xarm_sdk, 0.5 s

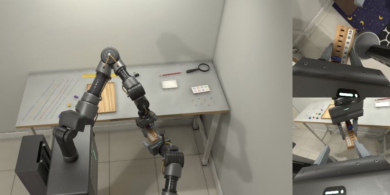R 431 183 178, -35 77 -53, 91 42 1, 76. L 427 282 112, 17 -31 -93, -87 -49 0, 49. Camera 328 -728 1519, 6 67 -74, 100 -9 -1
right.set_servo_cartesian([430.6, 183.3, 177.6, 179.3, -57.9, 115.4])
right.set_gripper_position(585)
left.set_servo_cartesian([427.4, 281.7, 111.6, 179.8, -21.0, -60.4])
left.set_gripper_position(382)

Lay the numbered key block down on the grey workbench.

right.set_servo_cartesian([404.7, 152.7, 197.1, 179.5, -58.0, 115.4])
left.set_servo_cartesian([438.8, 384.9, 103.9, 180.1, -20.6, -40.5])
left.set_gripper_position(306)
